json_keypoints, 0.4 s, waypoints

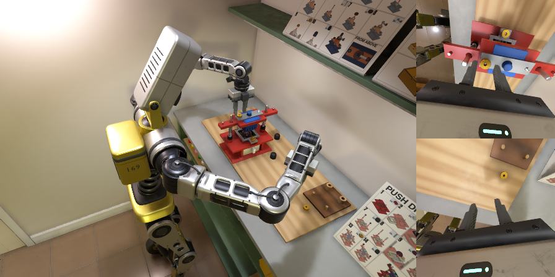R 512 -281 184, 0 0 -100, 50 -86 0, 40. L 472 115 272, 0 -6 -100, 100 -2 0, 36. Base. Camera -76 -742 987, 30 68 -66, 91 -41 0
{"right": {"points": [511.3, -280.8, 304.4, 496.8, -254.6, 184.4, 527.0, -306.6, 184.4]}, "left": {"points": [471.8, 122.2, 391.4, 499.5, 114.7, 271.5, 443.7, 116.0, 271.6]}, "base": [0.0, 0.0, 0.000]}

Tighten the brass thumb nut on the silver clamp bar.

{"right": {"points": [511.3, -280.3, 304.5, 496.8, -254.1, 184.5, 527.0, -306.1, 184.6]}, "left": {"points": [471.5, 113.1, 379.9, 499.1, 114.0, 259.8, 443.3, 113.6, 260.0]}}
